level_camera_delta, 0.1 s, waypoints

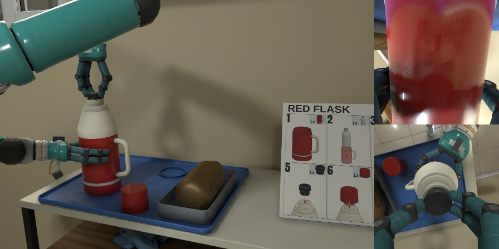R -265 130 981, -3 100 2, -83 -3 55, 32, tips 0 -24 145, 12 25 146, -12 25 146. L -265 304 983, 90 14 41, -41 -1 91, 104, tips 0 61 146, 12 -61 147, -12 -60 147. Base. Camera 431, -1 23 97, 100 3 0

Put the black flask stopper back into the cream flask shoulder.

R500500500500500500502t500499500i500502500m500502500 L499501499500500501486t500457497i500536499m500536499 B500500500
